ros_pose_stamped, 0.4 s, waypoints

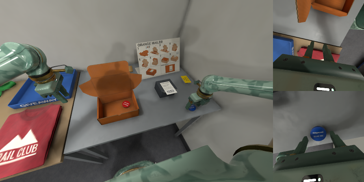R 355 -463 32, -1 -2 -100, 0 -100 2, 75. L 497 241 195, 0 1 -100, -100 -1 0, 30. Base. Head -16 49. Camera 149 -21 548, 63 -18 -76, -27 -96 0
right_pose: {position: {x: 0.3549, y: -0.4629, z: 0.0322}, orientation: {x: 1.000, y: -0.002, z: -0.005, w: 0.008}}
right_gripper: {position: 0.0747}
left_pose: {position: {x: 0.4971, y: 0.2412, z: 0.1947}, orientation: {x: -0.709, y: 0.705, z: 0.001, w: 0.003}}
left_gripper: {position: 0.0303}
base: {forward: 0.0000, left: 0.0000, turn_left: 0.000}
head: {pan: -0.272, tilt: 0.858}

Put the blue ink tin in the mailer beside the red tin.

right_pose: {position: {x: 0.3549, y: -0.4642, z: 0.0169}, orientation: {x: 1.000, y: -0.001, z: -0.004, w: 0.008}}
right_gripper: {position: 0.0746}
left_pose: {position: {x: 0.4976, y: 0.2410, z: 0.1945}, orientation: {x: -0.709, y: 0.705, z: 0.001, w: 0.003}}
